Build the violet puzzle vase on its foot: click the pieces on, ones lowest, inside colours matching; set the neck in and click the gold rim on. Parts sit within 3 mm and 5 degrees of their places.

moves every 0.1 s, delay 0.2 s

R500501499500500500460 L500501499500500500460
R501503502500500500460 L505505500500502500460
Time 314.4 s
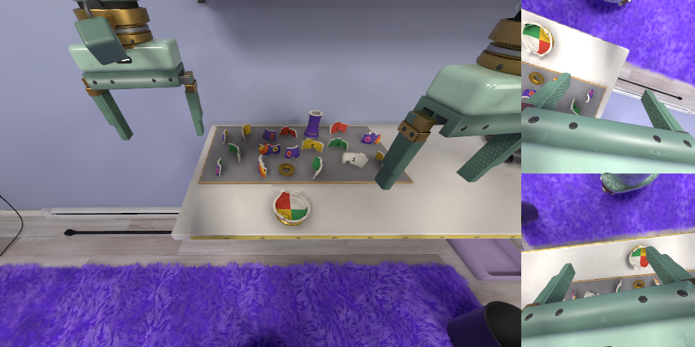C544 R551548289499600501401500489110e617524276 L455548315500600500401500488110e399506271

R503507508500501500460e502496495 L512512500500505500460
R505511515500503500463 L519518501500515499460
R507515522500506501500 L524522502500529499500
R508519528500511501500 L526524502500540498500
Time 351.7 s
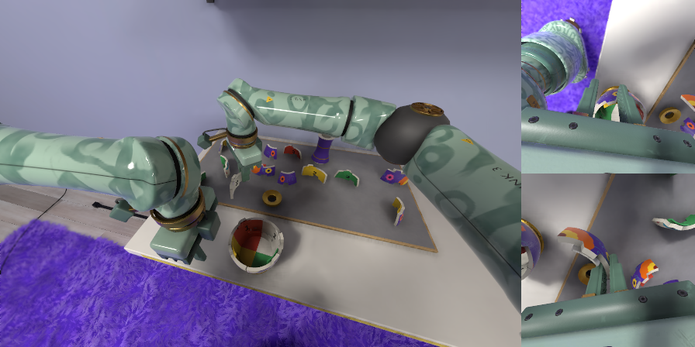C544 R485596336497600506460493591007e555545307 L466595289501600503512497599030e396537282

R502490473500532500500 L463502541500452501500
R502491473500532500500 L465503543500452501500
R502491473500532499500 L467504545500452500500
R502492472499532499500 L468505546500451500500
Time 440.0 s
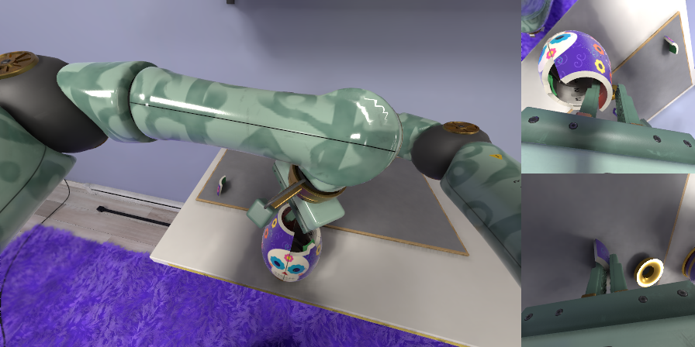C544 R536615348502594467504467406007e574552306 L509580299485594530461466586030e446526291

L501497498
L502490496
L503482494e503484495
L504476492e504479494
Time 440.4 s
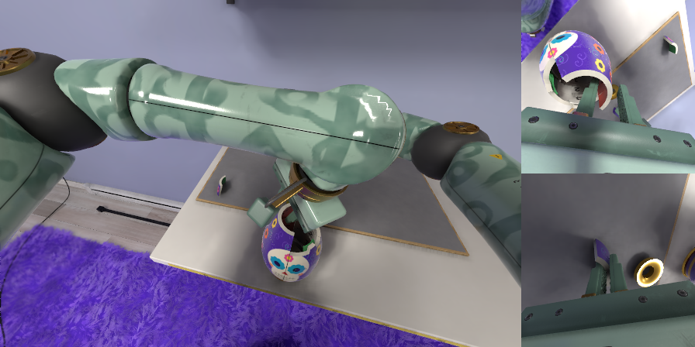C544 R536615348502594467504467406007e574552305 L509578298485594530461466586030e446526291

R500497500 L498476498500499500500e498480493
R500490499 L487479510500496500500
R501479495501496500500 L476490525500490500500
R503467487500490500500 L466505539500483500500
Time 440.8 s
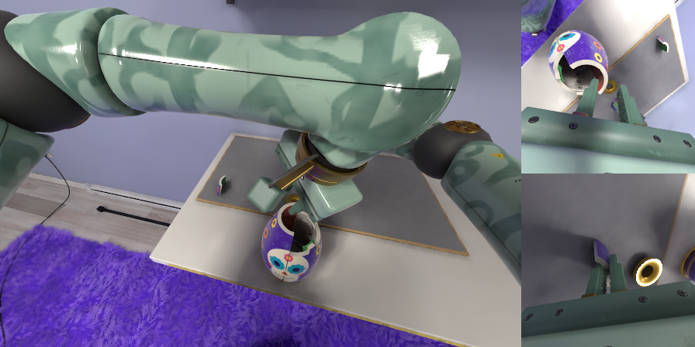C544 R536614348501594467504467406007e574551306 L508568297485594530460466585030e446519289

R505459476499479500500 L461517545500478500500e474512505
R507456464499464500500 L461523545500477500500e478518506
R507455456499454500500 L462528544500477500500e481519505
R506457452498450500500 L463532542501476500500e485522505
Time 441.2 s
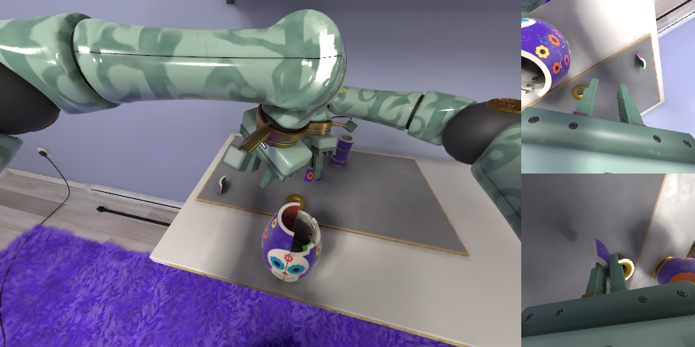C544 R538599341509595470527468409007e580542304 L494571314478594524439467572030e436520290

R502460451498450499500 L465535541501476500500
R498462451499451499500 L466539539501477500500
R491465450499450500500 L469540535502478500500
R484468450498450500500 L474538530502480500500
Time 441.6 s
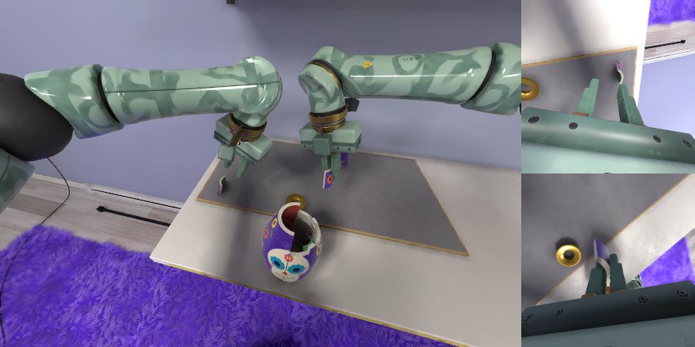C544 R539580321528595485581468451007e589525298 L478585333471595514417467546030e430530292

R477474455498453499500 L481532522501485500500
R471482463499459499500 L488524514501490499500
R471490473499467500500 L494515508502494500500
R476496483499477500500 L498507503
